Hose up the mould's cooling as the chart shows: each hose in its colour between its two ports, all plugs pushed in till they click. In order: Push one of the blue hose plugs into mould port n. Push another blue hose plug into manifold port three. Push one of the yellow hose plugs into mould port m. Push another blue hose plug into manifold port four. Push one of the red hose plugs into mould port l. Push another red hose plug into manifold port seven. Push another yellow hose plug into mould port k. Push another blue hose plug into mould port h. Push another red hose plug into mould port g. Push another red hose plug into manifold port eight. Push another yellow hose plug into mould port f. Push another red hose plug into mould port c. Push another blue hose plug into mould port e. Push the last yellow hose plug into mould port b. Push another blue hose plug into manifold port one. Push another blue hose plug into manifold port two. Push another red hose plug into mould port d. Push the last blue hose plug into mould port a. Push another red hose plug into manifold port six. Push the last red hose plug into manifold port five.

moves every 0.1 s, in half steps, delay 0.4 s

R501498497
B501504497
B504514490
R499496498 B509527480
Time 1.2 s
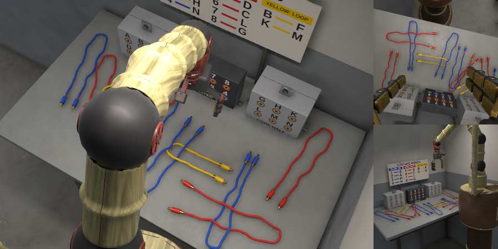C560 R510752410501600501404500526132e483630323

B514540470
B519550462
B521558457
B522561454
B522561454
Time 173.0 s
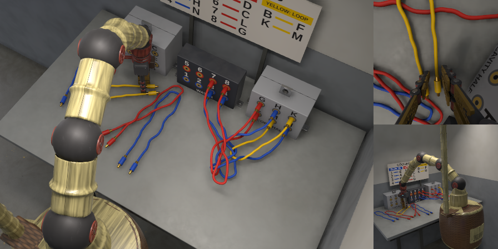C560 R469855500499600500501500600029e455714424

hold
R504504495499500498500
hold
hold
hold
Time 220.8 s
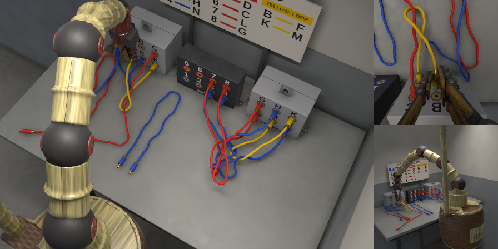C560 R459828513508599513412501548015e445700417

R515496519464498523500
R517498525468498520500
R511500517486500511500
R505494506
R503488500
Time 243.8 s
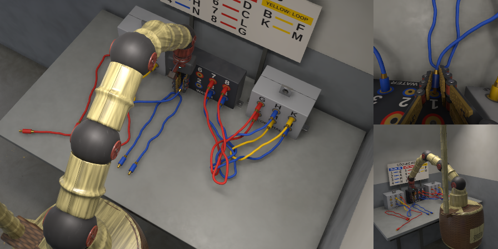C560 R505849494500600498408500538015e474712420

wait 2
R502492503
R504488505
R504482505
R503478508
R503476508
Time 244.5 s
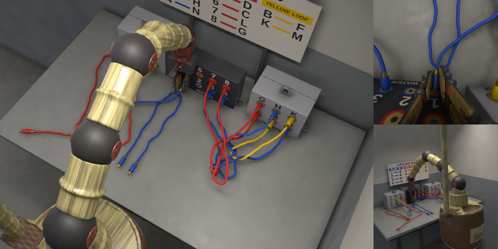C560 R506849494500600498408501539015e474713420

R505474509
hold
hold
hold
hold
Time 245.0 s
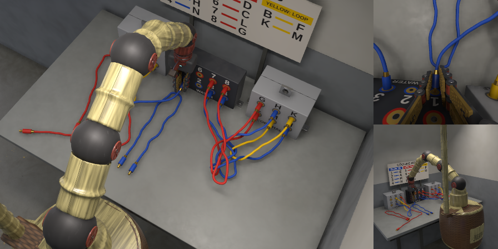C560 R506847494499600496408501539015e474713420

R503478508
R502472506
R505472509
R505476513
R508480519
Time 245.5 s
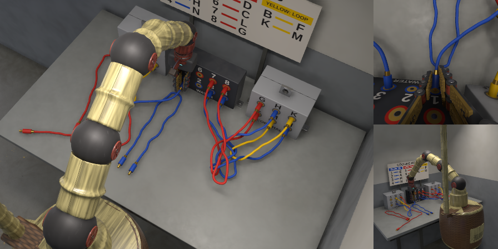C560 R506846494499600496408501539015e474712420

R510482523
R511484524
R513482530
R515484532
R511486524
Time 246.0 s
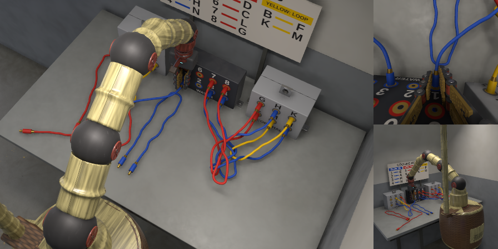C560 R507844495499600496408501539015e474712420

R507488515
R502490506
R501490504
R501490504
hold
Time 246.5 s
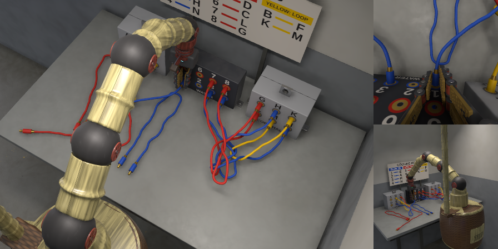C560 R507844495499600494408501539015e475714421

hold
R500490503
R498490501503498500510
R498490501503498500505
hold
hold
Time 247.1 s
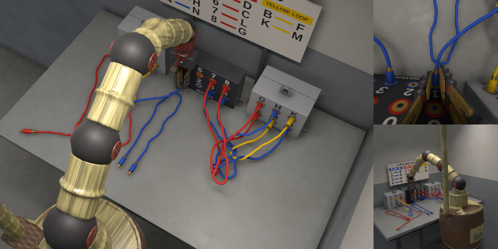C560 R507844495500600497408501539015e474712420

hold
hold
R501496494503502500500
R500506490509512495500
R497512487517522492500
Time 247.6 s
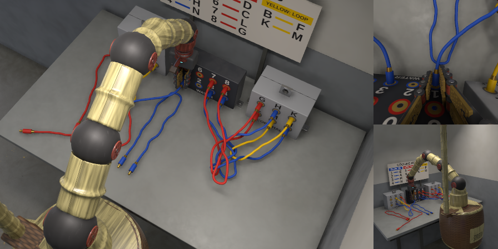C560 R507844495499600497408501539016e474711419

R496512488515518493500
hold
R499498496500502500500
R500498497498500501479
R500498497500500500500
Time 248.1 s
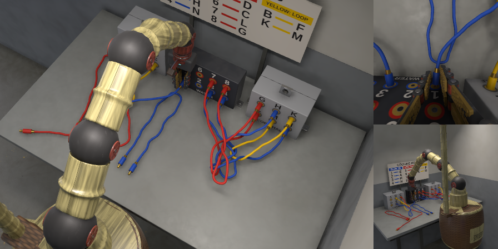C560 R506845495502600503411500545021e473708417

hold
hold
hold
hold
hold
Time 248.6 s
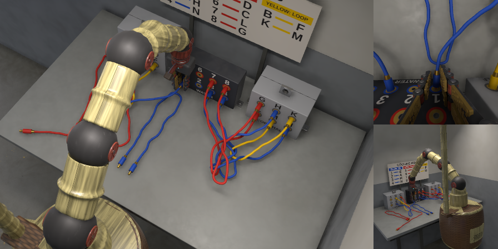C560 R506846495503600506412500548021e473707417

hold
hold
hold
R505494496492494503500
R506490498487488505500
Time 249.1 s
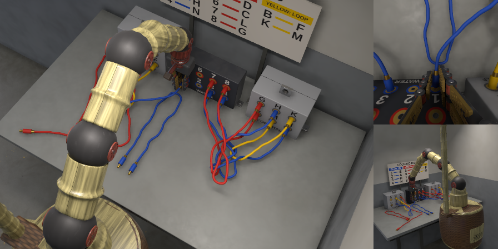C560 R506846495504600506412500548015e473707417

R510492503489490506500
R510492510
R515490519
R518486526
R518486526
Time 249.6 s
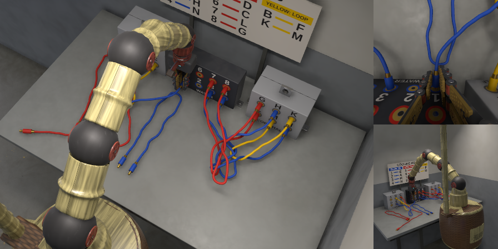C560 R506845495500600500410500544015e474709418

R516488523
R512490519
R514492517
R514494517
R512496516
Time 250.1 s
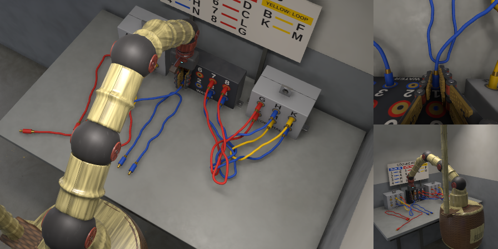C560 R507845496498600497410500544015e475714420

R508496507
R502496496
R501496494
hold
hold
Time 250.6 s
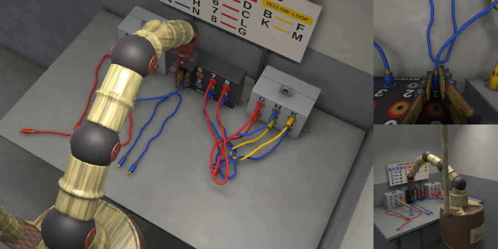C560 R507845496499600498410500544015e475714421

R502494496500500497511
hold
hold
hold
hold
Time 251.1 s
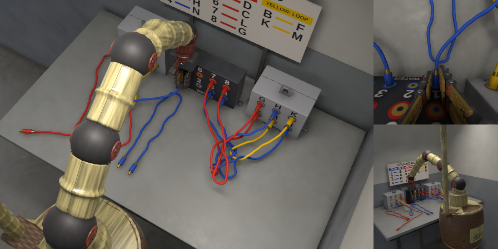C560 R507846496500600500410500544015e475712419

hold
hold
hold
hold
hold
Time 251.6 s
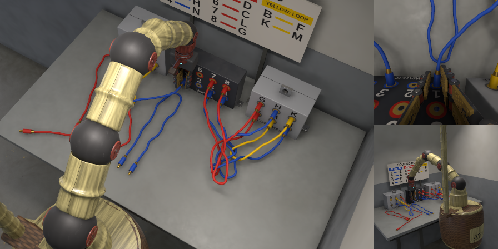C560 R508845496501600500410501544026e474711419

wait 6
R499474496
R497448492500498503500
R491414485
R485398471
R472402448
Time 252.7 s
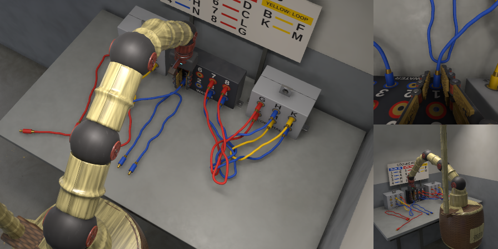C560 R507845496501600500410501544026e474711419

R461424424
R449456405
R446478398498492501500
R445494393498468501500
R448498394498442501500
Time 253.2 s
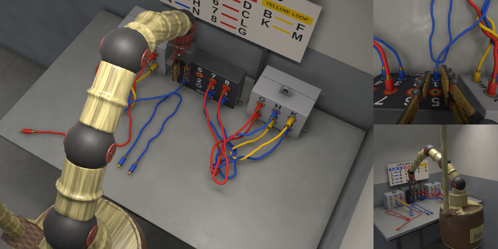C560 R504826491500600501410500543026e470697410

R452500403498420501500
R458502414498408501500
R465502426498404501500
R468504433498404501500
R472502441500404500500
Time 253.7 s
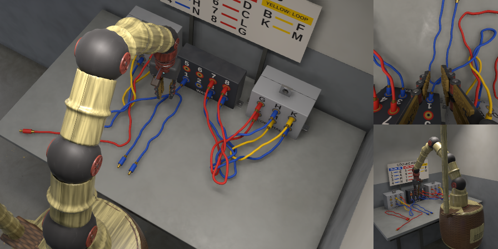C560 R491821466500600501403500524026e462681394

R472502441500404500500
R476502443500404500500
R476502443498404501500
R477502444498404501500
R474502444498404501500
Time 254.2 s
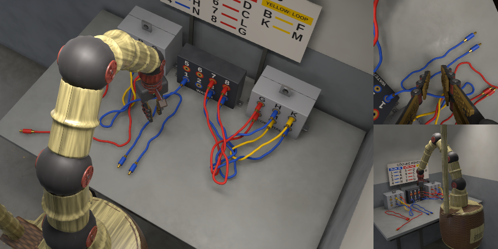C560 R482822450500600500412500453026e457674383

R475504446500404500500
R474506444500404500500
R474510444501404502500
R474516444500402503500
R474532444498402501500
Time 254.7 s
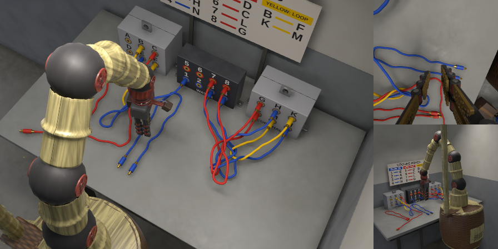C560 R475824435500600500485500401026e453671376

R477548447500408500500
R482560461500432500500
R490564475500460500500
R497556487498482501500
R501540494
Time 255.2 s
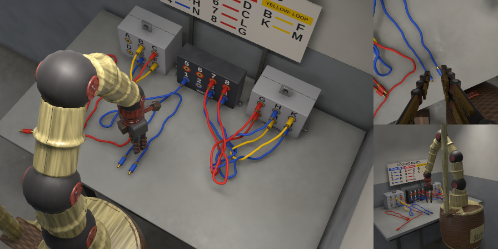C560 R468829421500600500564500423026e451669371

R502518499
hold
hold
hold
hold
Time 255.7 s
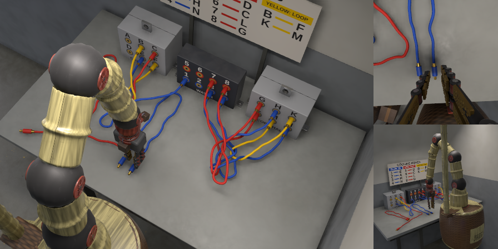C560 R466843416500600499587500450026e454676381

hold
hold
R500498497
hold
hold
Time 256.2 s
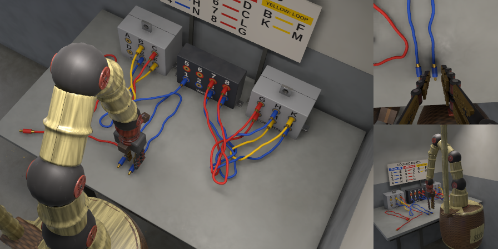C560 R466844416500600500586500450026e454677382

R500510500503500500500
R500524503
R500536503
R498540504
R498538501
R500530497
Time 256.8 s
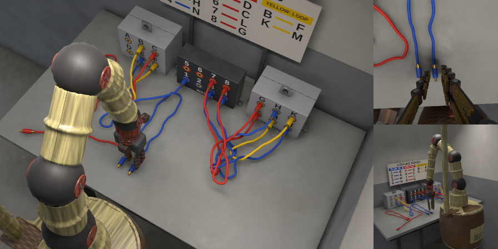C560 R466846416500600500586500449026e454677383

R502518499
R500510497
R500504497
R500502497500500500490
R500502497500500500490
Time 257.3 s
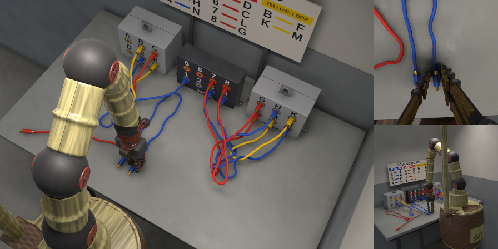C560 R465855417500600500586500450026e457685391

R500502497501500502490
hold
R500502497500500500490
R499502498500500500483
hold
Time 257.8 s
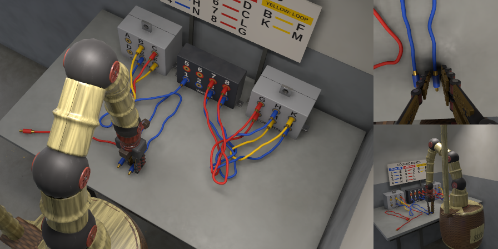C560 R465856417500600500586500449026e457686392

hold
hold
hold
hold
hold
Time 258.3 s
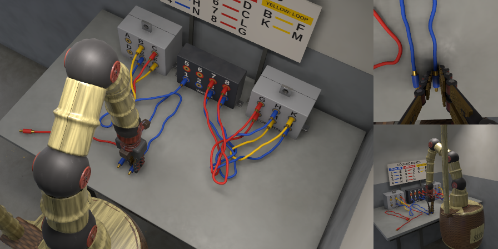C560 R466856417500600501586500449016e457686392

hold
hold
R499478498498500504500
R499452498494500505500
R500416497491502507500
R502394496488504507500
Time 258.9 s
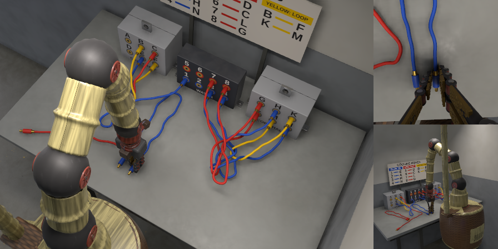C560 R466856417500600501586500450015e457686392

R506382505487514510500
R515388516486528511500
R527408535487552510500
R538430549489570509500
R542454554494580505500
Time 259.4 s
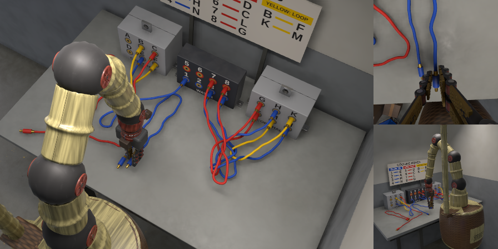C560 R465839417496600494585501448015e455677382

R545470554497584502500
R542486551498584501500
R543492552500584500500
R542496554500582500500
R543496555502582499500
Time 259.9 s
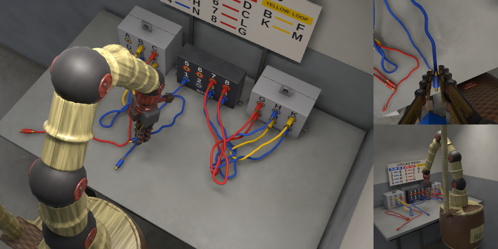C560 R473821427484598492547501412015e456670374

R543496552502582499500
R543496552502584499500
R543496552499584498500
R543498552499584498500
R545498554500582500500
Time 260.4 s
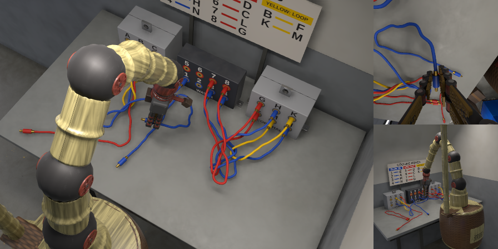C560 R484820441481598504477500403015e463673378

R543498552500582500500
R543496552500584500500
R542498551499584498500
R543502552499584498500
R545508554499584498500
